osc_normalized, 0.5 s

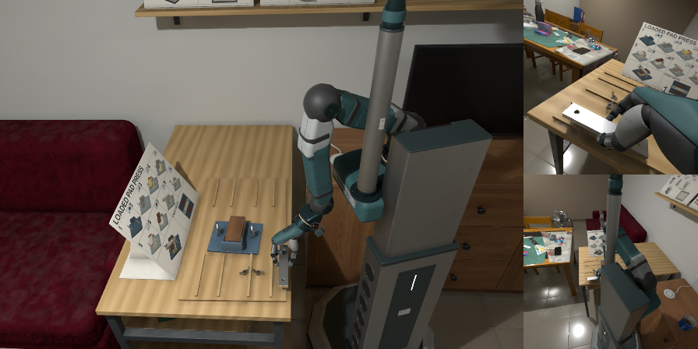R -40 417 49, -36 14 -92, 30 95 3, 15, tips 15 25 125, 15 66 126, 6 44 66. Base. Camera -855 638 1099, 76 -15 -63, -23 -97 -4

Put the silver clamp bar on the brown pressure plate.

[-0.004, -0.004, 0.041, 0.000, 0.000, 0.000, 1.00, 0.006, 0.045, -0.017, 0.008, -0.046, -0.016, 0.000, 0.007, -0.011, 0.000, 0.000, 0.000]
